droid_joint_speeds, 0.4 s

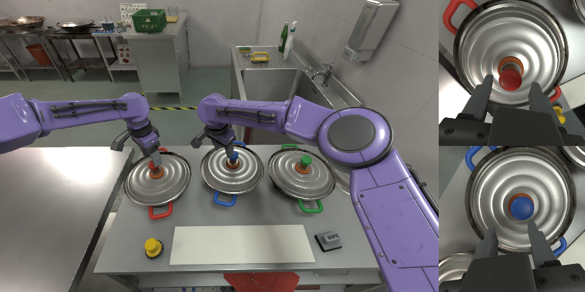R joints 114 0 51 62 -39 -85 119, 620 -38 187, 18 -17 -97, -68 -73 -1, 47. L joints 126 23 33 78 -23 -75 4, 594 219 184, 1 -2 -100, -70 -72 0, 56. Torso joints 762. Base. Camera 133 -2 682, 72 -3 -70, -4 -100 0

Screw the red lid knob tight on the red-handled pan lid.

[-0.02, 0.41, 0.24, 0.68, -0.97, 0.78, -1.38, 0.56, 0.00, 0.01, 0.00, 0.00, 0.00, -0.01, 0.00, 0.40, -0.003, 0.000, 0.000, 0.000]
